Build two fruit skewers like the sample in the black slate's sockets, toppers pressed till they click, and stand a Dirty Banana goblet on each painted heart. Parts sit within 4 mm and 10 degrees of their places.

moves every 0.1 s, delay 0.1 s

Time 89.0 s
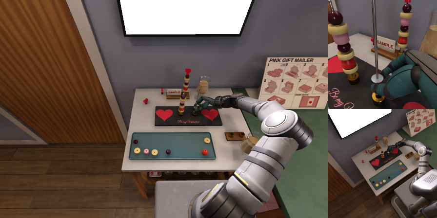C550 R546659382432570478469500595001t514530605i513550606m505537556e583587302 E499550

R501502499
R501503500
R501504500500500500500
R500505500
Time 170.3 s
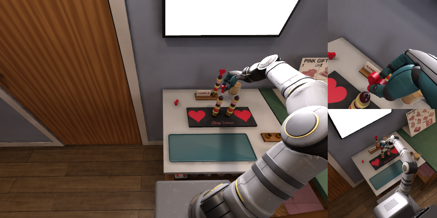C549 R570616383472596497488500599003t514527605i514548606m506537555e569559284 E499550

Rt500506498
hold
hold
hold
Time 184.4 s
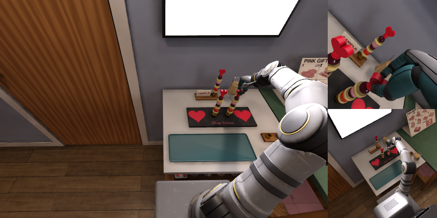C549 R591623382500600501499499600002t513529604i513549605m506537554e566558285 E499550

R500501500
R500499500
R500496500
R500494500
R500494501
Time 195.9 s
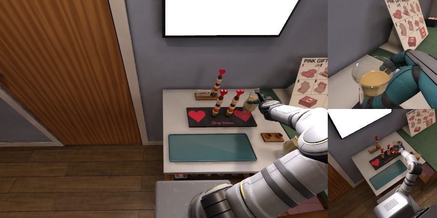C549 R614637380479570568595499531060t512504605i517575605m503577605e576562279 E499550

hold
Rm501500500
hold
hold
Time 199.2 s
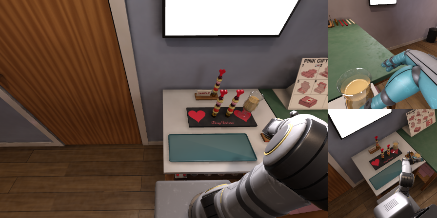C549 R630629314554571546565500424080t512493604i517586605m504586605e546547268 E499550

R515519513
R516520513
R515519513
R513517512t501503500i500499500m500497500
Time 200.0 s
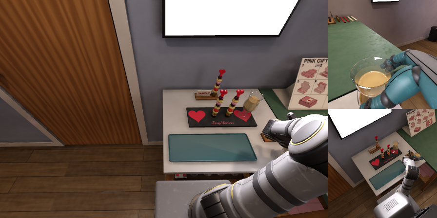C549 R638639321553571546565500424072t513497605i517581606m504582605e563553274 E499550

Rt500501500i500501500m500499500
Rt500505500i500496500m500499500
Rt500502500i501500500m500498500
Rt500505500i500497500m500495500
Rt500504500i500497500m500495500
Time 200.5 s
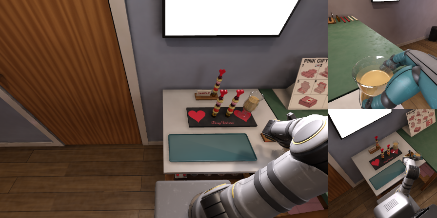C549 R639641321554571546565500424061t513503605i518576606m504577605e564553274 E499550

Rt500504500m500495500
Rt500499500i500497500m500495500
Rt500499500i500497500m500495500
Rt500501500i500501500m499500500
Rt500509500i500498500m500499500
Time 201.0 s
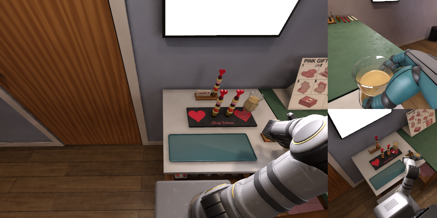C549 R639641321554571546565500424056t513504605i518573606m504572605e564553274 E499550

Rt501516500i500494500m500497500
Rt501518498i500490499m500495499
Rt501516499m500494499
Rt501516498i500489499m500492499
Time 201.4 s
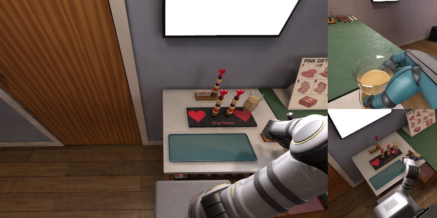C549 R639640321554571546565500424053t513507605i518573606m503572605e564553274 E499550

hold
hold
R499492501t501517498
R497484502
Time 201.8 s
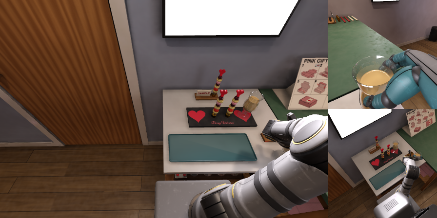C549 R639641321553571546565500424052t513507605i518572605m503571605e564553274 E499550

R492478505
R486478508500499500500
R477482513500495500500
R469487517500491500500
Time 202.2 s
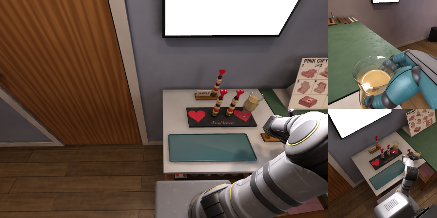C549 R637636322553571546565500424052t512507604i518572605m503572605e559551273 E499550

R461491520500489500500
R455493523500489500500
R452493525500489500500
R451493526500489500500
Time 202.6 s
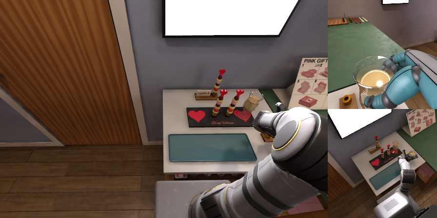C549 R624631329548571552573500432052t512507604i518572605m503572605e550548272 E499550

R452493526500489500500
R452494526500489500500
R452494526500489500500
R451494526500489500500
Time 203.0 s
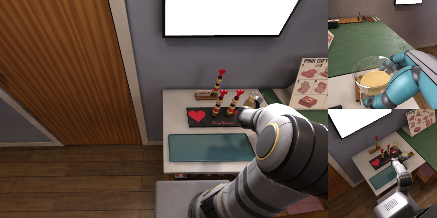C549 R607629338541571558582500442052t512507604i518572605m503572605e543547270 E499550

R451493527500488500500
R451494527500488501500
R452494526500489501500
R452494526500489500500
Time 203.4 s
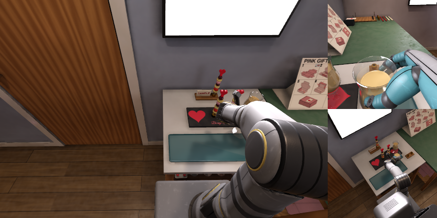C549 R590627348533571563589500454052t512507604i518572605m503572605e539547269 E499550

R452494526500489500500t503517499i499490500m501493499
R452494527500488500500
R453496528500487501500
R455498530500485500500e514504516
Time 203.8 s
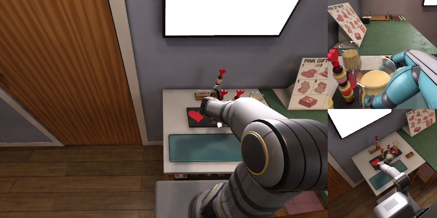C550 R572626357524571566594500466052t512507605i517572606m503572605e538547271 E499550

R457502534500486500500e524508526
R461506536501489500500e529513536
R466510537501491501500e526517541
R471513535501492501500e519519540
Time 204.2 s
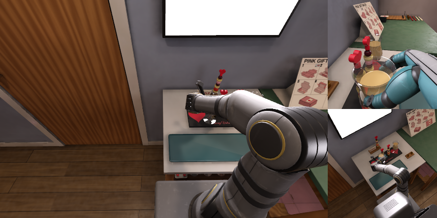C549 R557626368514571569598499481052t513507605i517572606m504572605e546549279 E499550

R479515529500493500500
R486516521500494500500
R493515512
R497512505
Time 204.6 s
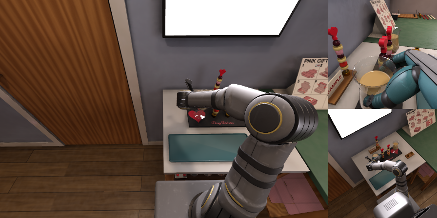C548 R546631386506571570600500491052t513507605i517572606m504571605e551555299 E499550

R499507502
hold
hold
hold
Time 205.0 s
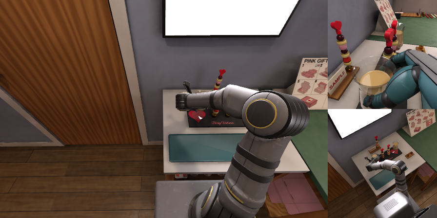C548 R545635388505571570600500493052t513507605i517572606m504571605e552557303 E499550

R500500497
R499502496
R499502496
R500502498
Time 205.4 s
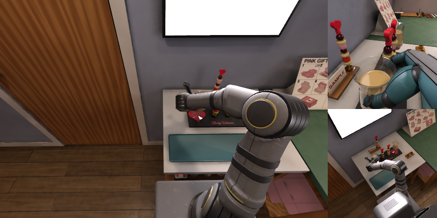C548 R545635387505571570600500493052t513507605i517572606m504571605e552557303 E499550

R500502499
R501502500t502513499i499492499m500495499
Rt500504500i500497500m500498500
Rt500499500i500501500m500501500
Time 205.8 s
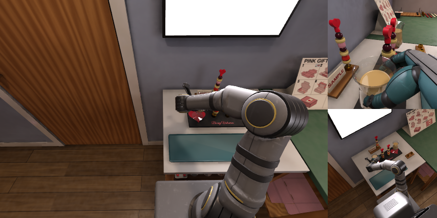C548 R545636387505571570600500493052t513507605i517572606m503571605e552557303 E499550

Rt500499500i500502500m500502500
Rt500499500i500502500m500502500
R500500500t500498500i500503500m500503500
Rt500495500i500506500m500506500
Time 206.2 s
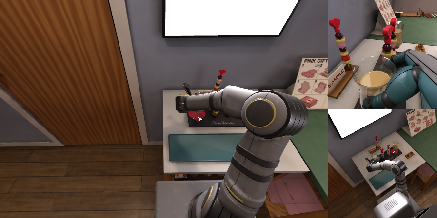C550 R547637380506571570600500491056t513505605i517574605m503573605e552558296 E499550

Rt500495500i500505500m500506500
hold
hold
hold
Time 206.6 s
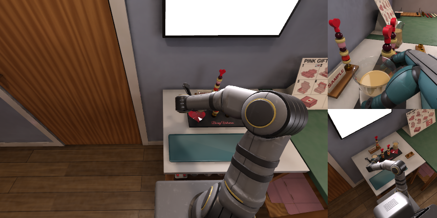C550 R547637380506571570600500491067t512500605i517579606m503579605e552558296 E499550

hold
R500493494500499500500t500494500i501507500m500506500
R499484486t500490499i500508500m500510500
R499472477501499500500i500507499
R499463471i500504499
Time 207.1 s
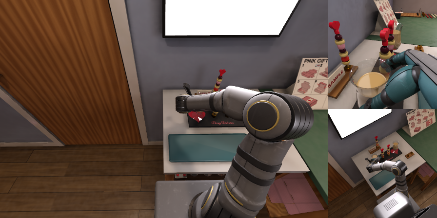C548 R544633384504571570600500494081t512493604i518586605m503586606e551556300 E499550

R499456469500500500500
R498453470499500500500
R498452474
R497453479
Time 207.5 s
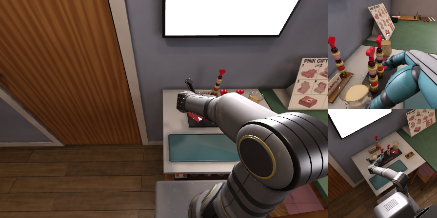C549 R546621368505570571600500492081t512490603i518589604m503589605e538547272 E499550

R498461485
R499472491
R501485496
R501493499
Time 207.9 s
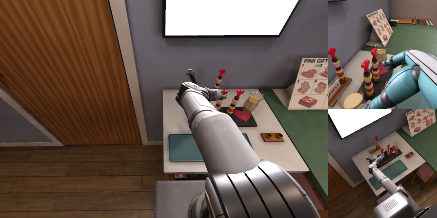C549 R545606361505571571600500493081t512490603i518589604m503589605e522548255 E499550

R501498500
hold
hold
hold
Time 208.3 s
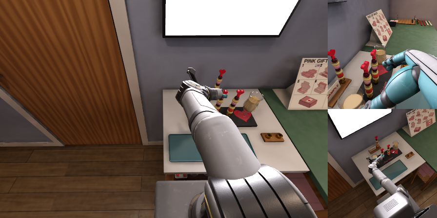C549 R545605361505571570600500492081t512490603i518589604m503589605e522548254 E499550

hold
R501500501
hold
hold
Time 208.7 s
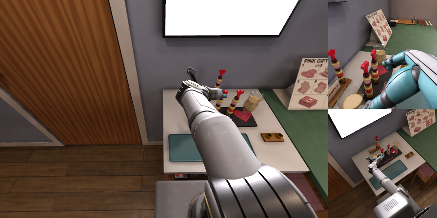C549 R545605361505571570600500492081t512490603i518589604m503589605e522548254 E499550

R501500501
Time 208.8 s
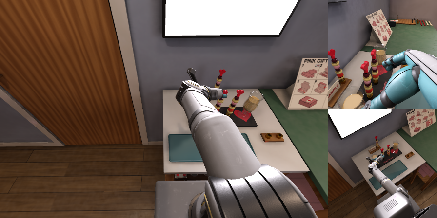C549 R545605361505571570600500492081t512490603i518589604m503589605e522548254 E499550

done
